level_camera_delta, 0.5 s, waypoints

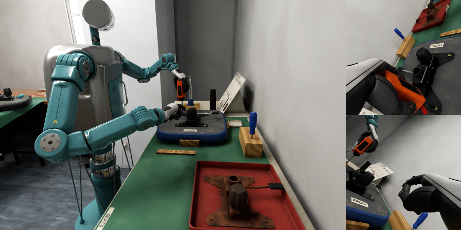R 16 305 820, 48 74 47, 53 -67 53, 0, tips 33 78 94, 29 110 121, 5 40 64. L 40 260 1247, 4 100 1, -73 3 68, 36, tips 14 -22 124, 20 -73 126, 5 -73 125. Base. Camera 492, -2 32 95, 100 5 0

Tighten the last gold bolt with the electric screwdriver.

R500500500500499500500t500500500i500500500m500500500 L501497500500491500485t492470489i501523494m500504498 B500500500
